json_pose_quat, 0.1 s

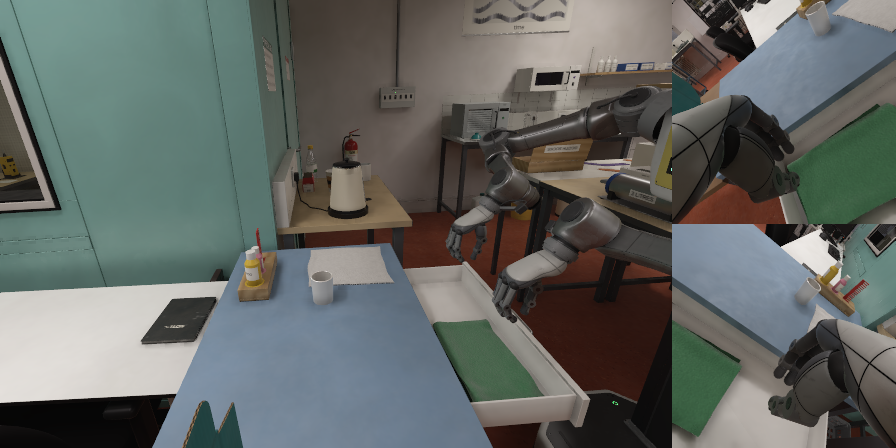R 550 -184 916, -3 0 -100, 100 0 -3, 22, tips 15 31 134, 25 69 135, 6 70 136, -11 70 131. L 549 77 916, -4 0 -100, -100 -1 4, 23, tips 15 -31 134, 25 -70 135, 7 -70 135, -11 -70 132. Base. Camera 957 688 1381, -3 -93 -36, -100 5 -4
{"right": {"position": [0.550, -0.184, 0.916], "rotation": [0.014, -0.706, -0.708, 0.011], "gripper": 0.022, "thumb": [0.015, 0.031, 0.134], "index": [0.025, 0.069, 0.135], "middle": [0.006, 0.070, 0.136], "ring": [-0.011, 0.070, 0.131]}, "left": {"position": [0.549, 0.077, 0.916], "rotation": [0.013, 0.709, -0.705, -0.013], "gripper": 0.023, "thumb": [0.015, -0.031, 0.134], "index": [0.025, -0.070, 0.135], "middle": [0.007, -0.070, 0.135], "ring": [-0.011, -0.070, 0.132]}, "base": [0.000, 0.000, 0.000]}

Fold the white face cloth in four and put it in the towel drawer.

{"right": {"position": [0.565, -0.204, 0.958], "rotation": [0.019, -0.706, -0.708, 0.019], "middle": [0.006, 0.070, 0.135]}, "left": {"position": [0.564, 0.054, 0.958], "rotation": [0.019, 0.709, -0.704, -0.021], "ring": [-0.011, -0.070, 0.131]}}
